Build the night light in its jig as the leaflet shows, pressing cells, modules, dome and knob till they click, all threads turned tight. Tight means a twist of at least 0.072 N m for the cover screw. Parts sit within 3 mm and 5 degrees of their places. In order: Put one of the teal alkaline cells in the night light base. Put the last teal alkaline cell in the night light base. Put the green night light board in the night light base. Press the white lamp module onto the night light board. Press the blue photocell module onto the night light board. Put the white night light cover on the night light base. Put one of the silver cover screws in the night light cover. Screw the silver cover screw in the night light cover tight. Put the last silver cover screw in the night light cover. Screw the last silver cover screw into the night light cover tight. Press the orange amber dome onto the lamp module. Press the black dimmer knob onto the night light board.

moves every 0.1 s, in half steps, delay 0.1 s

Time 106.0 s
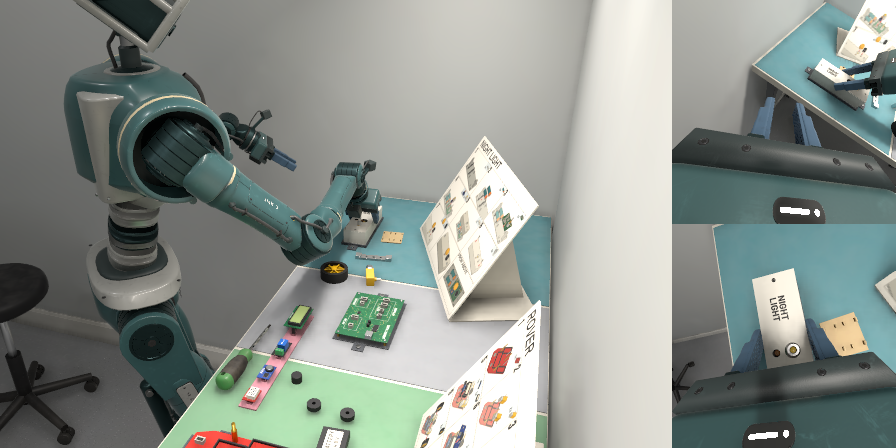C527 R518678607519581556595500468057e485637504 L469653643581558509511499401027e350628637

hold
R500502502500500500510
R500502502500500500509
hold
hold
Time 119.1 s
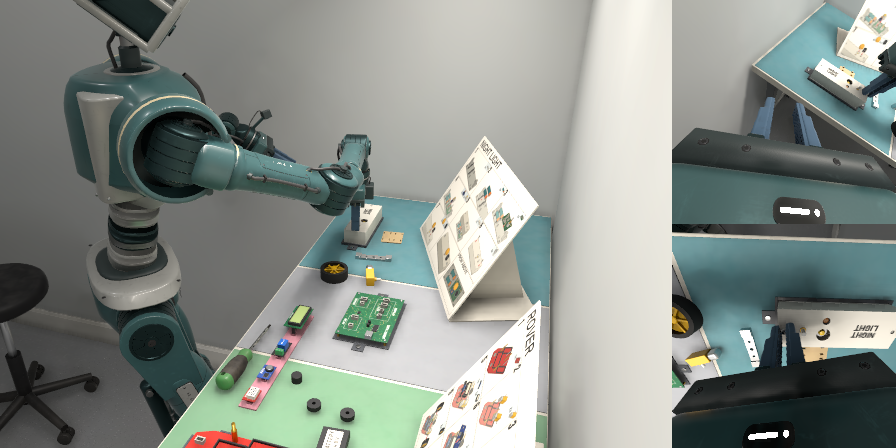C527 R511674587500600500506500600008e498614513 L469653643581558509511499401027e350628637

hold
hold
hold
hold
hold
R502500500500546500500
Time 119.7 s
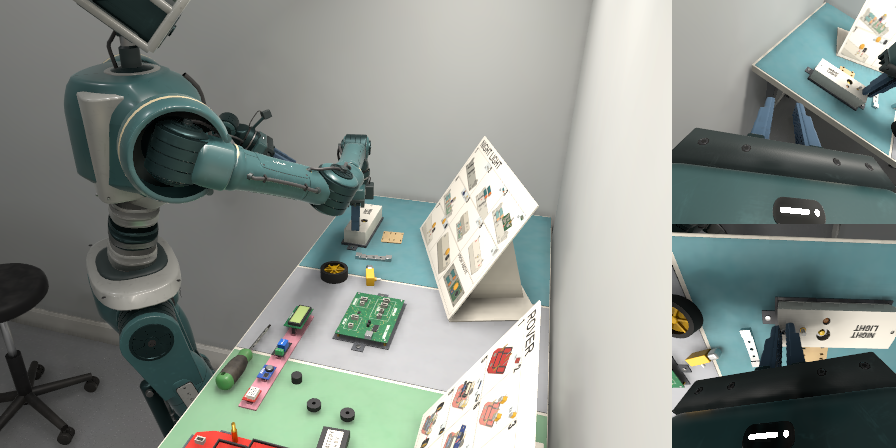C527 R511674587500600500506500600008e498614513 L469653643581558509511499401027e350628637

R502500500500592500500
R502500502500612500500
R500500502500612500500
R502500502500612498500e488520502
R502500502500614498500
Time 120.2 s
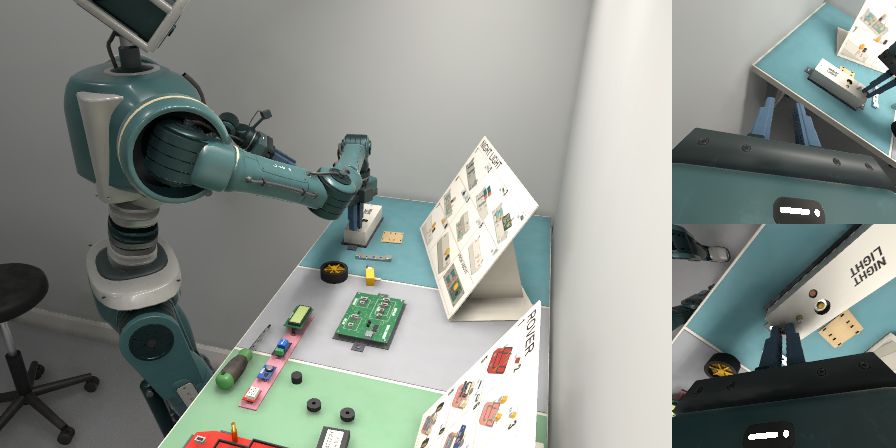C527 R511674587499600500579501562008e497617513 L469653643581558509511499401027e350628637

R502500502500614500500
R502500502500614500500
R502500502500612498500
R502500502500612498500e485518504
R502500502502612498500
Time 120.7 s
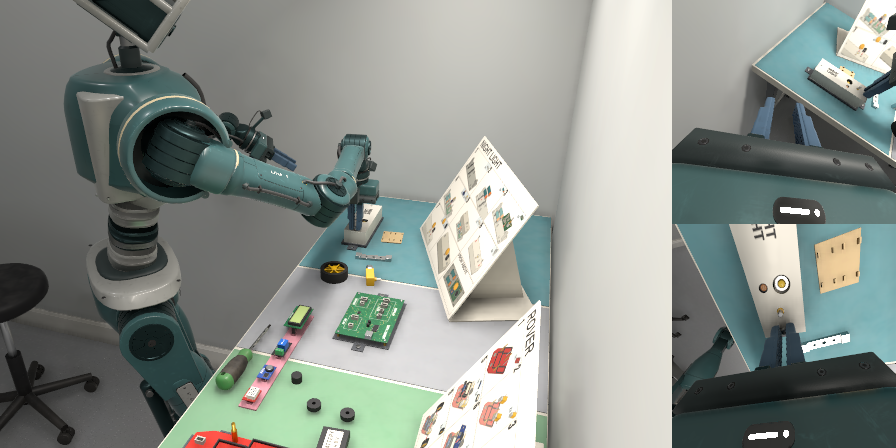C527 R511674587500600499593500464008e494621514 L469653643581558509511499401027e350628637

R502500502502614500500
R502500502500614500500
R502500502500612500500e491508505
R502502502500612498500e498502500
R502502502500612498500
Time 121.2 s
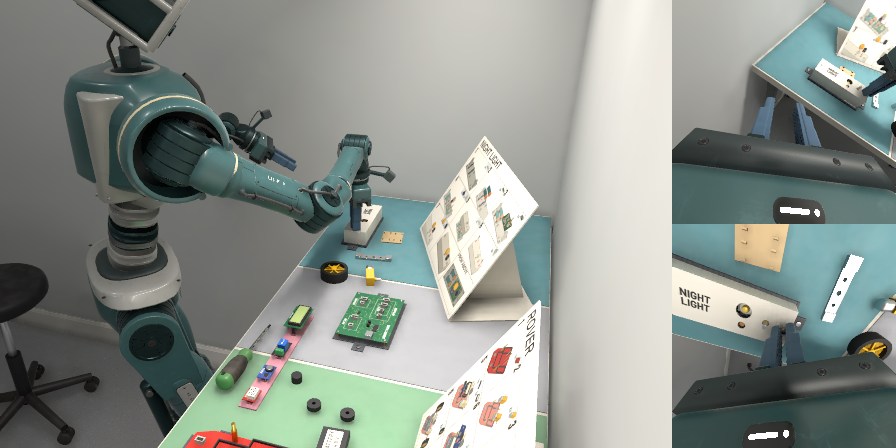C527 R511674587499600499516499401008e490625515 L469653643581558509511499401027e350628637

R502500500500612500500e502498498
R502500500500614500500
R502502500500614500500e502498498
R502502502500612498500
R502502502500612500500
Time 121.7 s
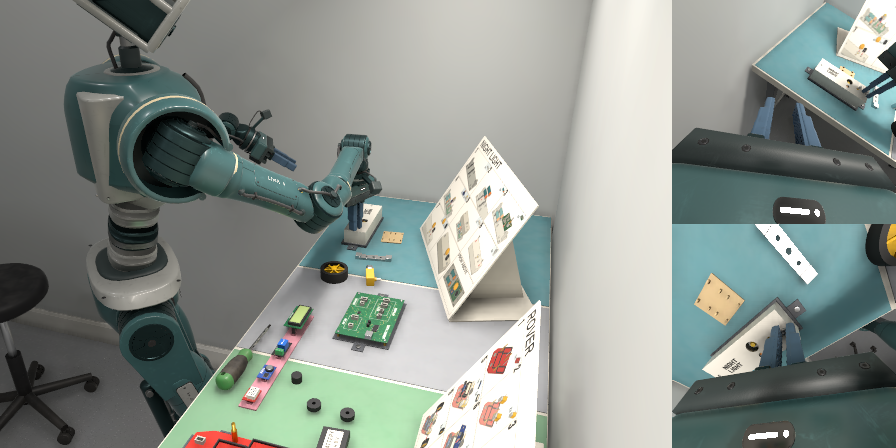C527 R511674587500600499423499436008e490625515 L469653643581558509511499401027e350628637

R502502500502606500500
R502502500502568500500
R502502500500526500500
hold
hold
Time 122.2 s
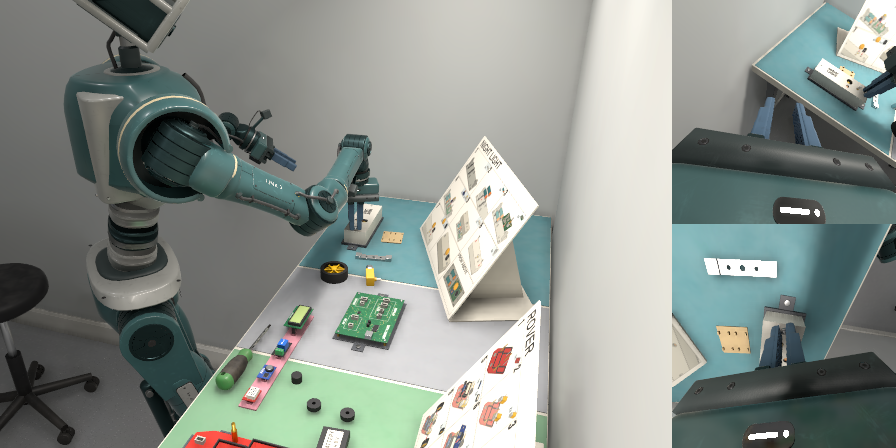C527 R511675587499600499400499492008e488627516 L469653643581558509511499401027e350628637

R502502500500500498510
R502502500500500498508
R502504500500498500500
R500504502
R500504502
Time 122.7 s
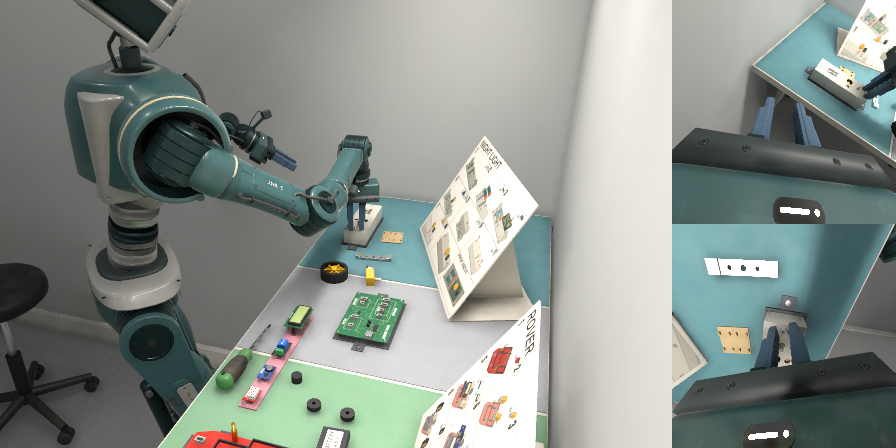C527 R512675587500600499400500492016e488627516 L469653643581558509511499401027e350628637

R500506500
R500500500
hold
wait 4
R500500500500456500500
R500500500500410500500
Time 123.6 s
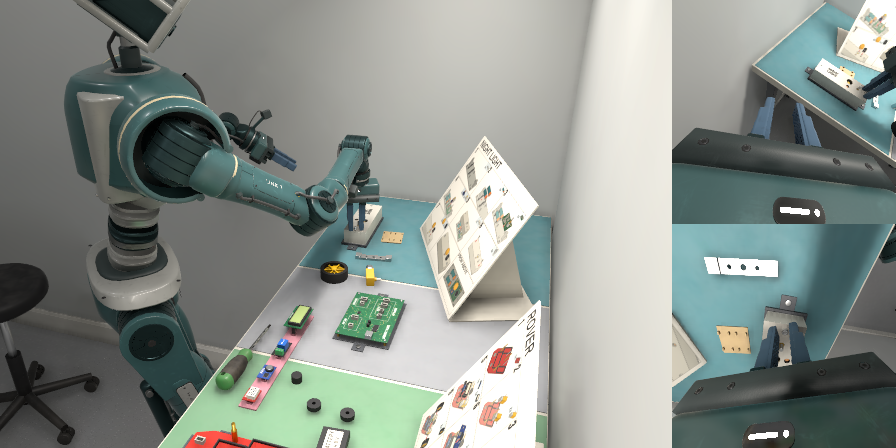C527 R512675587500600500400500492016e488627516 L469653643581558509511499401027e350628637

R500500500500390500500
R500500500500390500500
R500500500500390500500
R500500500500390500500
R500500500500388500500
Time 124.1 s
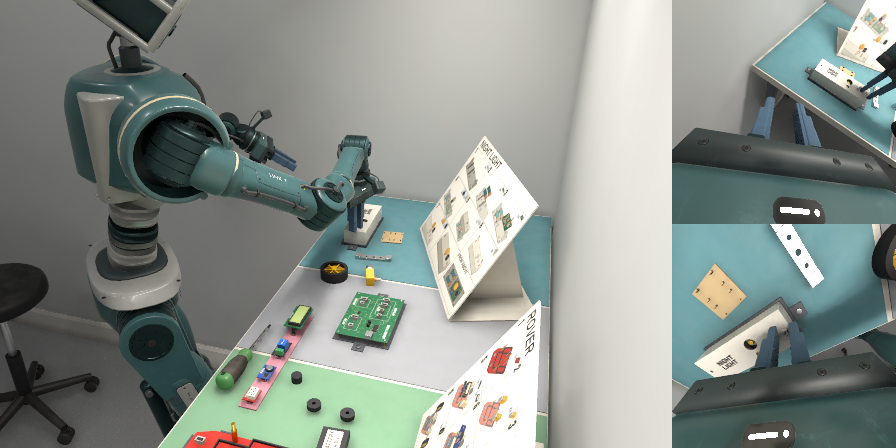C527 R512675587500600500447500415016e492623515 L469653643581558509511499401027e350628637

R500500500500388500500
R500500500500390500500
R500500498500390500500e507492497
R500500500500390500500
R498500500500390500500
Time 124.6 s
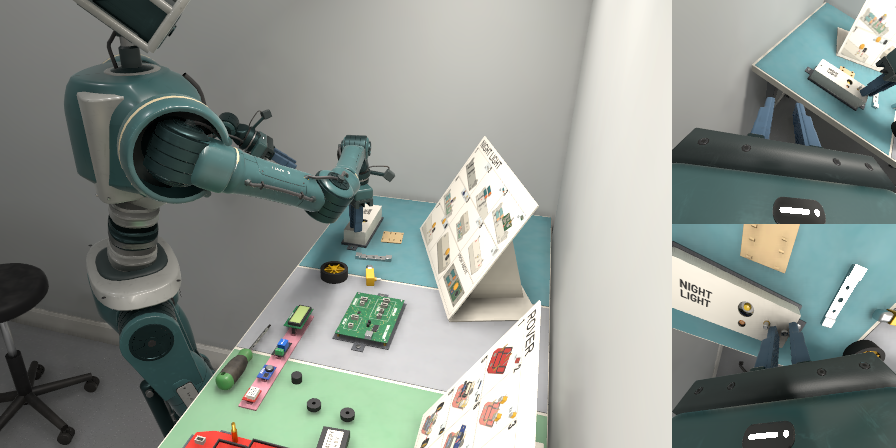C527 R512675587500600499544499410016e496619514 L469653643581558509511499401027e350628637

R500500500500390500500
R500500500500388500500
R500500500500388500500
R500500500500390500500
R500500500500390500500
